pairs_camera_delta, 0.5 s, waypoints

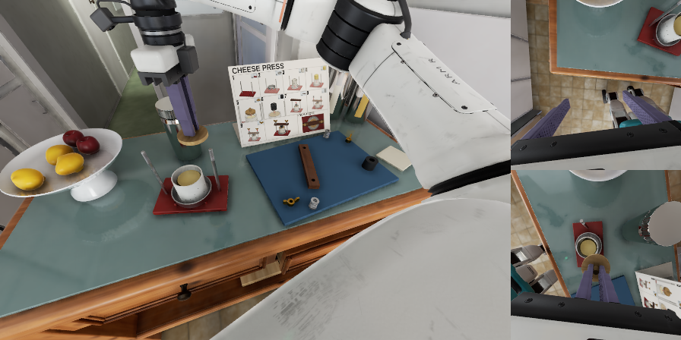R -149 -98 421, 0 69 72, 15 -71 69, 14. L -376 145 175, 0 69 72, 86 -37 36, 128. Base. Head -31 46. Camera 456, 0 -69 -72

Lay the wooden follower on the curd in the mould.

R: position x=-36 y=+76 z=+35 rotation rx=+0.0 ry=+0.0 rz=+0.0 grip=-4 | L: position x=+0 y=+0 z=+0 rotation rx=+0.0 ry=+0.0 rz=+0.0 | base forward=+0 left=+0 turn_left=+0.0
